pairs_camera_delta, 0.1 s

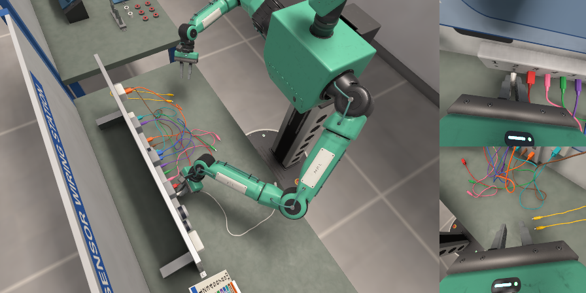R -174 -355 1371, -12 89 45, -99 -15 5, 28. L -172 202 1207, -54 63 57, -49 -78 39, 11. Base. Camera 1216, 3 -48 -88

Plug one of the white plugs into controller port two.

R: position x=+0 y=+0 z=+0 | L: position x=-7 y=+3 z=-3 rotation rx=+0.0 ry=-0.1 rz=+0.0 grip=-11 | base forward=+0 left=+0 turn_left=+0.0
